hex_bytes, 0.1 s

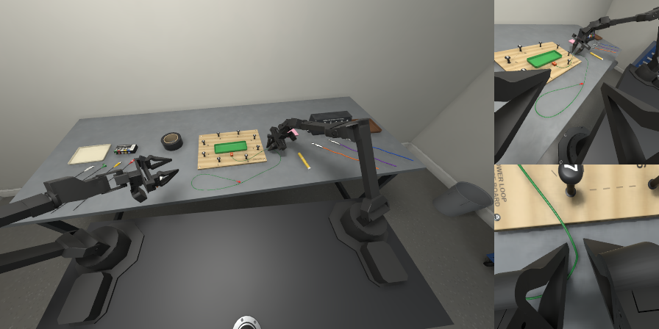R 129 688 698, -43 90 5, -27 -18 94, 20. L -277 472 384, 76 30 58, 62 -7 -78, 66. Camera 1502, 0 77 64, 100 0 0

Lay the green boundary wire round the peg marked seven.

7FF801804800800800C90800800800800800800000
